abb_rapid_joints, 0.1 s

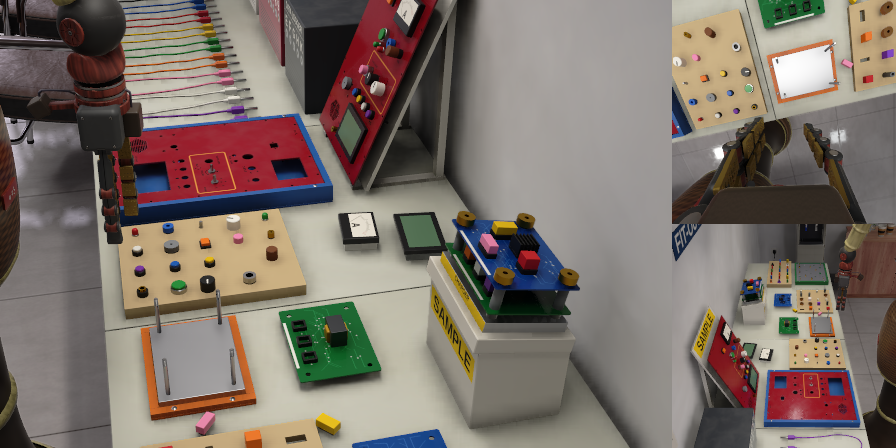R joints 24 11 34 114 -1 20 -28, 416 -170 1040, 0 -1 -100, 8 -100 1, 61. Torso joints 414. Base. Camera 736 -1279 1744, -2 84 -54, 100 3 1
MoveAbsJ [23.9,11.1,34.4,114.0,-0.8,19.9,-27.7], vmax, fine, tool0;
g_MoveTo 60.9;
Set_torso [413.8];
Set_base [0.0,0.0,0.0];

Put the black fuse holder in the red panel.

MoveAbsJ [23.2,11.2,34.7,114.2,0.5,19.2,-28.8], vmax, fine, tool0;
g_MoveTo 24.9;
Set_base [0.2,0.0,0.0];
